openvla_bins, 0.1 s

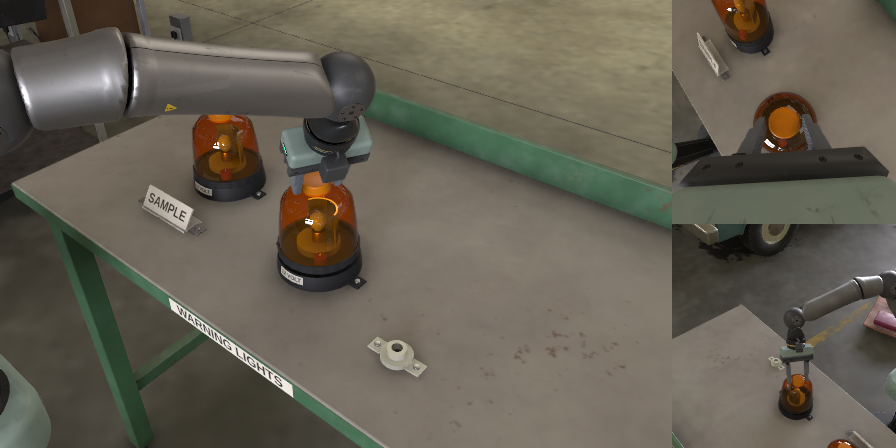R -28 -63 909, -15 41 90, 94 -22 26, 52. Camera 662, -2 -79 -61

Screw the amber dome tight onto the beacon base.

128 128 128 115 130 125 120
